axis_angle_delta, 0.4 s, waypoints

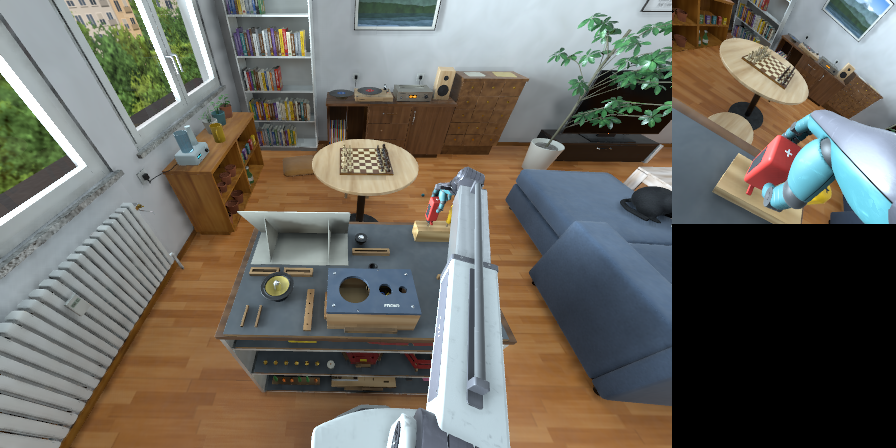R 871 -236 215, 1 8 -100, 100 -4 0, 61, tips 15 9 122, 24 85 123, 6 85 123, -9 31 75, -19 32 69. Base. Camera 37 172 879, 73 2 -69, 2 -100 0

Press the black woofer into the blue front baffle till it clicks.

position: 0.0 -0.1 5.6; gripper: 6.0; thumb: 0.0 0.1 0.0; index: 0.0 0.0 0.0; middle: 0.0 0.0 0.0; ring: 0.0 0.0 0.2; little: 0.1 0.1 0.1
base: 0.0 0.0 0.0
